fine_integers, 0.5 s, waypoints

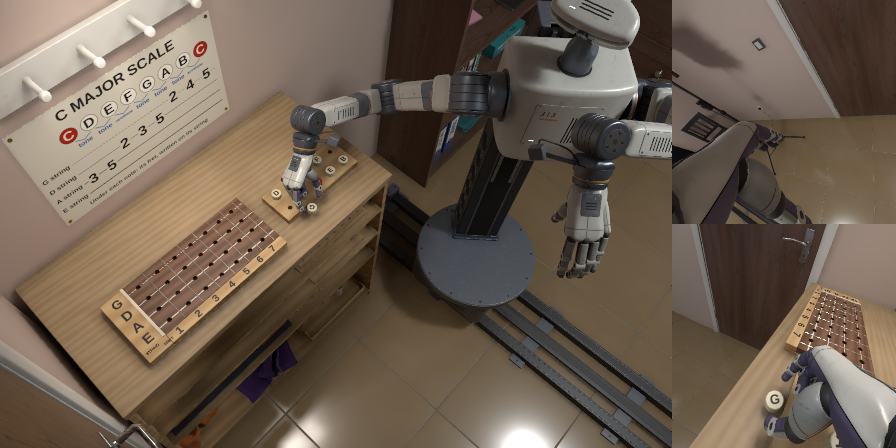R 225 -613 56, 23 32 -92, 80 -59 0, 33, tips 15 14 125, 15 79 125, 6 44 75, -10 40 66, -22 39 60. L 534 -103 431, 0 0 -100, -100 0 0, 96, tips 15 12 123, 21 -106 124, 4 -106 125, -13 -107 122, -28 -104 102. Base. Camera 1081 -513 1400, -51 -2 -86, -5 100 1
22507,-61255,5597,-25997,-13100,-5345,3273,1523,1358,12469,1543,7887,12549,597,4376,7455,-976,4038,6630,-2169,3914,6009,53420,-10346,43145,-22214,22212,-2,9600,1503,1197,12309,2111,-10564,12424,397,-10618,12530,-1256,-10691,12154,-2816,-10436,10223,0,0,0

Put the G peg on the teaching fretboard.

22776,-61150,4222,-25997,-13099,-5344,2271,1515,1922,12367,1547,7245,12548,598,4275,7427,-1075,4038,6608,-2069,3914,5909,53431,-10358,43138,-22217,22207,-3,9600,1503,1196,12309,2112,-10564,12424,396,-10618,12530,-1257,-10691,12154,-2817,-10436,10223,3,-6,3
